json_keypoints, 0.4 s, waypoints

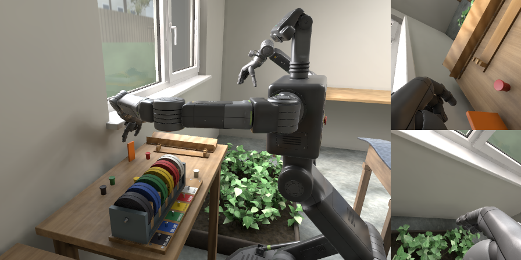R 331 -470 304, -1 0 -100, 91 -42 -1, 96, tips 15 -12 123, 21 106 124, 4 106 125, -13 107 122, -28 104 102. L 678 140 120, 37 1 -93, -2 100 0, 43, tips 15 -6 125, 15 -86 126, 6 -43 74, -10 -40 67, -21 -39 60. Base. Camera -70 986 534, 42 -85 -33, -89 -45 1
{"right": {"points": [331.7, -470.5, 424.2, 278.4, -446.0, 304.5, 383.8, -494.6, 303.9], "thumb": [14.9, -12.0, 123.1], "index": [21.1, 105.6, 124.2], "middle": [4.0, 106.3, 125.3], "ring": [-12.5, 106.7, 121.6], "little": [-28.1, 104.4, 102.2]}, "left": {"points": [633.4, 139.6, 231.7, 677.5, 172.2, 120.4, 678.9, 108.7, 120.5], "thumb": [15.3, -6.3, 124.7], "index": [14.8, -86.2, 125.5], "middle": [6.1, -43.4, 74.4], "ring": [-9.6, -40.2, 66.6], "little": [-21.3, -39.0, 60.0]}, "base": [0.0, 0.0, 0.000]}

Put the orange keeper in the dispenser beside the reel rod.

{"right": {"points": [331.6, -470.3, 424.3, 278.3, -446.0, 304.6, 383.6, -494.5, 304.0]}, "left": {"points": [634.8, 139.4, 214.0, 678.9, 170.0, 102.6, 680.2, 110.6, 102.7], "thumb": [15.3, -9.3, 124.7], "index": [14.8, -82.2, 125.5], "middle": [6.1, -43.4, 73.7], "ring": [-9.6, -40.2, 65.8], "little": [-21.0, -38.3, 59.4]}, "base": [0.0, 0.1, 0.000]}
